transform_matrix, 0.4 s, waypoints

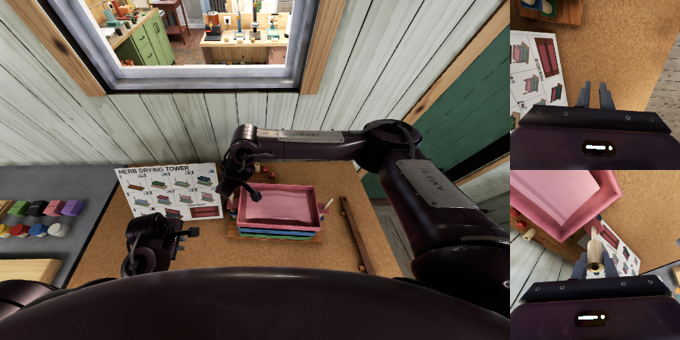R 426 96 291, 18 26 -95, -82 58 0, 27. L 256 250 232, 6 0 -100, -100 1 -6, 16. Base. Head 0 54. Camera 127 1 844, 58 0 -82, 0 -100 0
right matrix: -0.547 -0.818 0.179 0.426 -0.776 0.576 0.259 0.096 -0.315 0.003 -0.949 0.291; gripper: 0.027
left matrix: -0.007 -0.998 0.059 0.256 -1.000 0.007 -0.003 0.250 0.002 -0.059 -0.998 0.232; gripper: 0.016
base: 0.000 0.000 0.000
head: -0.001 0.951

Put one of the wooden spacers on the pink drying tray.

right matrix: -0.552 -0.814 0.183 0.426 -0.773 0.581 0.254 0.096 -0.313 -0.001 -0.950 0.257; gripper: 0.022
left matrix: -0.007 -0.998 0.060 0.257 -1.000 0.007 0.002 0.249 -0.003 -0.060 -0.998 0.232
